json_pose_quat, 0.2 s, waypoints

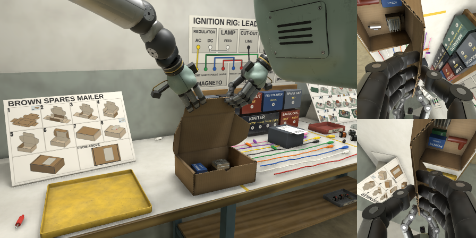R 465 -61 266, 31 58 -76, -93 0 -38, 0, tips 0 -8 145, 23 7 146, 0 7 147, -23 7 146. L 466 75 266, 31 -58 -76, 92 -1 38, 0, tips 0 10 145, 23 -4 146, 0 -5 147, -23 -6 146. Base. Camera -224 429 416, 89 -38 -25, -40 -92 -1
{"right": {"position": [0.465, -0.061, 0.266], "rotation": [0.339, -0.703, 0.620, 0.080], "gripper": 0.000, "thumb": [0.000, -0.008, 0.145], "index": [0.023, 0.007, 0.146], "middle": [0.000, 0.007, 0.147], "ring": [-0.023, 0.007, 0.146]}, "left": {"position": [0.466, 0.075, 0.266], "rotation": [0.341, 0.706, 0.615, -0.079], "gripper": 0.000, "thumb": [0.000, 0.010, 0.145], "index": [0.023, -0.004, 0.146], "middle": [0.000, -0.005, 0.147], "ring": [-0.023, -0.006, 0.146]}, "base": [0.000, 0.000, 0.000]}

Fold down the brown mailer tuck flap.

{"right": {"position": [0.446, -0.060, 0.252], "rotation": [0.407, -0.708, 0.577, 0.000], "thumb": [0.000, 0.010, 0.135], "index": [0.023, 0.001, 0.143], "middle": [0.000, -0.002, 0.143], "ring": [-0.023, -0.001, 0.143]}, "left": {"position": [0.449, 0.074, 0.251], "rotation": [0.408, 0.709, 0.575, 0.001], "thumb": [0.000, -0.005, 0.137], "index": [0.023, 0.004, 0.142], "middle": [0.000, 0.005, 0.142], "ring": [-0.023, 0.004, 0.142]}, "base": [0.000, -0.001, -0.001]}
